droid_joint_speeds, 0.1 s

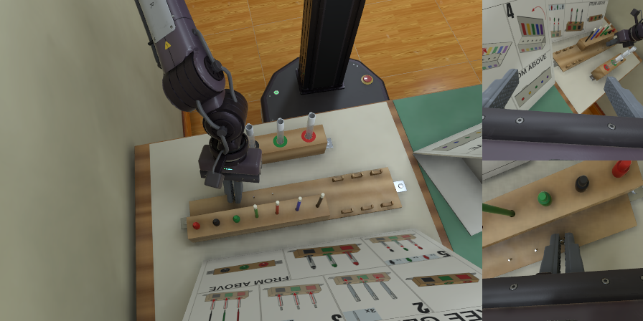R joints 23 49 -48 77 -37 -36 -87, 519 -351 770, 35 -8 -93, -23 -97 0, 5. L joints -39 57 11 128 -32 0 -116, 401 180 999, 55 -66 -51, -59 -74 33, 110. Torso joints 830. Base. Camera 740 -288 1426, -41 -6 -91, 9 99 -11

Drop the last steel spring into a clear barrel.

[-0.08, 0.28, 0.18, 0.57, -0.37, -0.16, 0.40, 1.00, -0.01, 0.00, 0.01, 0.01, 0.00, 0.00, 0.00, 0.00, 0.000, 0.000, 0.000, 0.00]
